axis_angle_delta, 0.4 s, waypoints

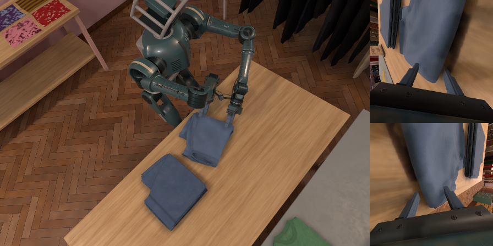R 308 -119 837, 7 -70 -71, 7 -70 71, 61. L 470 -107 840, 6 -71 -70, -6 70 -71, 60. Base. Camera 789 -729 2135, -36 34 -87, 82 55 -12

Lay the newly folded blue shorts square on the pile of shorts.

right position: 0.1 -1.3 -0.1; rotation: -0.86 -0.33 0.39 0.1
left position: 0.1 -1.4 -0.2
base: 0.0 0.0 0.0
